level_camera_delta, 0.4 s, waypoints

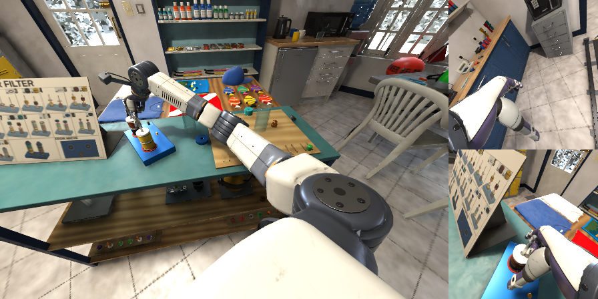R -380 341 531, -25 94 -24, -65 2 76, 70, tips 15 -11 123, 15 104 124, 6 44 74, -10 40 66, -21 39 60. L -569 241 -544, 0 100 0, 64 0 77, 96, tips 15 12 123, 21 -106 124, 4 -106 125, -13 -107 122, -28 -104 102. Base. Head -43 44. Camera 446, 0 69 72, 100 0 0

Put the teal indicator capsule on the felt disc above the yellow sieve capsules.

R500500500500500500470t500522501i500479501m500500500r500500500l501500499
